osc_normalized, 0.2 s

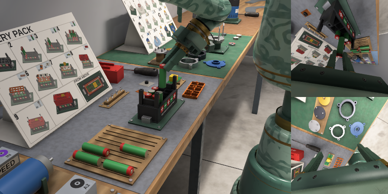R 464 -242 204, 0 0 -100, -71 -71 0, 110. L 358 164 149, 43 56 -71, -79 61 0, 20. Base. Camera -82 947 467, 50 -76 -42, -84 -55 0

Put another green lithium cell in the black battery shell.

[0.000, 0.000, 0.000, 0.000, 0.000, 0.000, -1.00, -0.001, -0.002, -0.020, 0.000, 0.000, 0.000, 0.78, 0.000, 0.000, 0.000]
